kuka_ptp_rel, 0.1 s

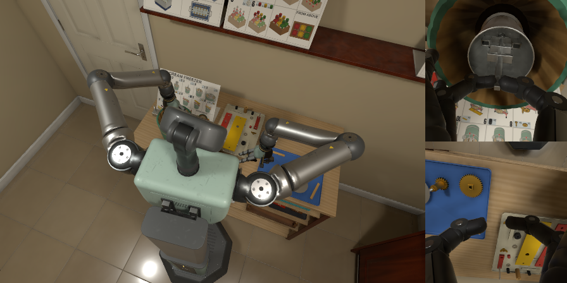R joints 111 56 -125 134 -69 -4 68, 376 -264 221, -1 0 -100, -9 100 0, 22, tips 0 -20 128, 23 103 129, 0 19 130, -23 102 130. L joints 107 44 -123 99 -62 8 47, 555 265 222, 5 -6 -100, 12 99 -6, 1, tips 0 12 129, 23 -78 145, 0 -7 131, -23 -78 145. Torso joints 920. Base. Camera -242 -132 1327, 52 10 -85, 24 -97 3

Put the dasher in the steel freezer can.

R: GRIP(21.4)
L: PTP_REL {A1 -0.37, A2 -0.11, A3 -0.03, A4 -0.23, A5 0.25, A6 -0.18, A7 -0.09}
L: GRIP(0.0)
